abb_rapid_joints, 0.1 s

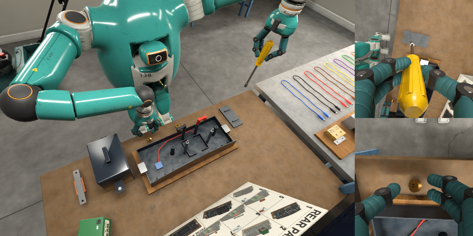R joints 88 55 -89 126 83 -76 -4, 326 -130 60, -2 -4 -100, -6 100 -4, 36, tips 0 -27 146, 12 26 146, -12 26 147. L joints 109 87 -72 103 -64 106 54, 391 318 364, 0 0 -100, 99 16 0, 13, tips 0 16 145, 12 -12 145, -12 -16 146. Torso joints 486. Base. Camera 704 -227 742, -46 31 -83, 47 88 6
T_ROB_R: MoveAbsJ [87.7,54.8,-88.9,125.7,82.6,-75.7,-3.6], vmax, fine, tool0;
T_ROB_R: g_MoveTo 35.6;
T_ROB_R: Set_thumb [0.0,-26.9,145.6];
T_ROB_R: Set_index [11.5,25.8,146.5];
T_ROB_R: Set_middle [-11.5,25.7,146.6];
T_ROB_L: MoveAbsJ [109.2,86.6,-72.1,103.1,-64.2,105.8,54.0], vmax, fine, tool0;
T_ROB_L: g_MoveTo 13.1;
T_ROB_L: Set_thumb [0.0,16.1,144.9];
T_ROB_L: Set_index [11.5,-11.8,144.7];
T_ROB_L: Set_middle [-11.5,-16.4,145.5];
Set_torso [485.6];
Set_base [0.0,0.0,0.0];

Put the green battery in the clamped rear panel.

T_ROB_R: MoveAbsJ [86.1,57.8,-87.7,127.7,81.3,-72.8,-0.6], vmax, fine, tool0;
T_ROB_R: g_MoveTo 35.4;
T_ROB_R: Set_thumb [0.0,-26.8,145.6];
T_ROB_R: Set_index [11.5,25.6,146.9];
T_ROB_R: Set_middle [-11.5,25.6,146.5];
T_ROB_L: MoveAbsJ [109.2,86.6,-72.1,103.0,-64.3,105.8,53.9], vmax, fine, tool0;
T_ROB_L: g_MoveTo 0.0;
T_ROB_L: Set_thumb [0.0,-3.0,135.9];
T_ROB_L: Set_index [11.5,0.4,139.5];
T_ROB_L: Set_middle [-11.5,2.6,137.5];
Set_base [0.1,-0.1,0.0];
